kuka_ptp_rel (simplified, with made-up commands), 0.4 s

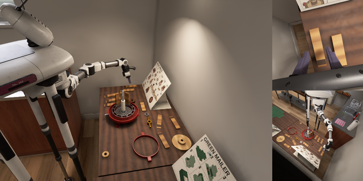R joints -29 84 92 46 85 71 29, 962 23 856, 18 -18 -97, -71 -71 1, 44. Torso joints 669. Base. Camera -186 -852 1730, 68 47 -57, 58 -82 2

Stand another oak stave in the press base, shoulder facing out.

PTP_REL {A1 0.01, A2 -0.37, A3 0.09, A4 -0.23, A5 -0.03, A6 -0.45, A7 0.54}
